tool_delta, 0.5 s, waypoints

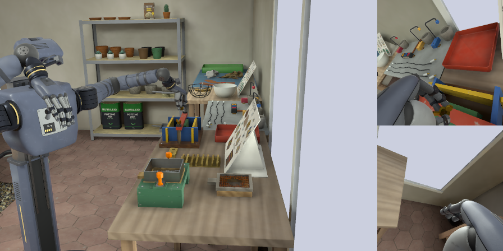R -414 310 1130, 0 100 0, 82 0 -58, 96, tips 15 -12 123, 21 106 124, 4 106 125, -13 107 122, -28 104 102. L -53 506 2032, 0 100 0, -76 0 -65, 9, tips 15 -33 124, 25 -57 126, 6 -57 125, -10 -43 56, -22 -41 51. Base. Camera 704, -1 29 96, 100 2 0

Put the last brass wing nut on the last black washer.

R500500500 L414410519501499482491t504484495i497510496m500507497r500500500l501501500 B500500500
